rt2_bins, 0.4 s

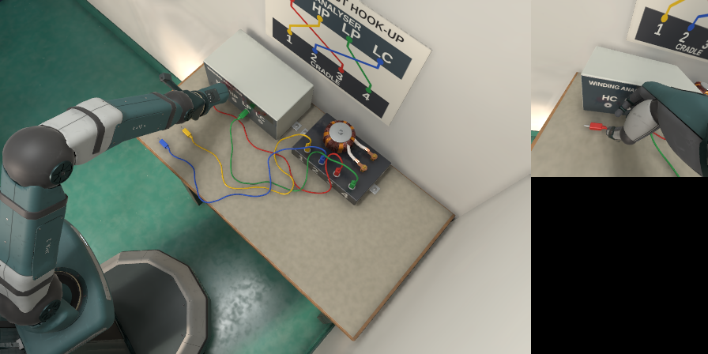R 619 285 69, -1 42 -91, 99 -12 -6, 13, tips 15 27 124, 16 66 125, 6 44 74. Camera 427 -319 1087, 18 30 -94, 84 -54 -2

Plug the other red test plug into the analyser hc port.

0 125 137 118 117 113 151 221 128 128 128 128 128 128 128 128 128
